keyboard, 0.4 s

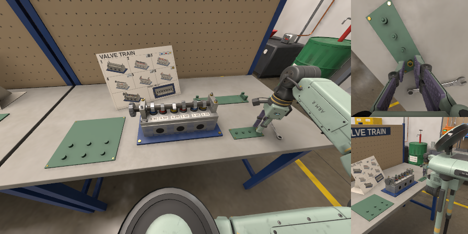R 394 418 355, 0 100 0, 39 0 92, 20. Base. Head -7 45. Camera 459, 0 70 71, 100 0 0

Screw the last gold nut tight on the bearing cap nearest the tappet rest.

> f5 w1 x12
